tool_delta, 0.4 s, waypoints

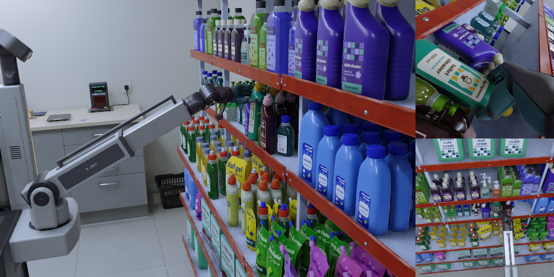R 195 322 1687, 98 19 -3, 3 -1 100, 63, tips 7 8 122, 19 86 123, 3 85 123, -13 86 119, -32 83 106. Base. Camera 832, -1 27 96, 100 4 0

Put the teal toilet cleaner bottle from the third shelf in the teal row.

R513500503500501499487t501500500i500501500m500501500r500499500l500500499 B500500500
